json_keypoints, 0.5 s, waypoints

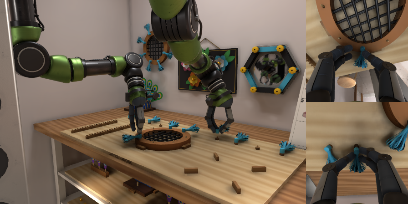R 617 -92 793, 0 3 -100, -8 100 3, 6, tips 0 -12 145, 12 12 147, -12 11 147. L 385 103 809, 1 2 -100, -43 -90 -2, 22, tips 0 21 145, 12 -19 147, -12 -18 146. Base. Camera -181 -543 1048, 70 70 -17, 70 -71 -2
{"right": {"points": [616.5, -95.4, 912.5, 617.9, -104.7, 792.1, 615.9, -78.5, 792.9], "thumb": [0.0, -11.9, 145.0], "index": [11.5, 12.2, 146.7], "middle": [-11.5, 10.7, 146.7]}, "left": {"points": [384.4, 101.1, 929.3, 376.3, 84.4, 808.9, 394.6, 122.4, 809.8], "thumb": [0.0, 20.7, 144.9], "index": [11.5, -18.7, 146.5], "middle": [-11.5, -18.4, 146.1]}, "base": [0.0, 0.0, 0.000]}

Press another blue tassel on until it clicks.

{"right": {"points": [617.4, -95.8, 918.5, 617.7, -101.5, 798.2, 616.1, -81.6, 798.9], "thumb": [0.0, -3.6, 141.9], "index": [11.5, 5.0, 144.0], "middle": [-11.5, 3.1, 143.9]}, "left": {"points": [389.3, 102.6, 927.3, 381.9, 87.4, 806.7, 400.4, 125.1, 808.0], "index": [11.5, -18.1, 146.5], "middle": [-11.5, -18.2, 146.1]}, "base": [-0.5, -0.5, 0.000]}
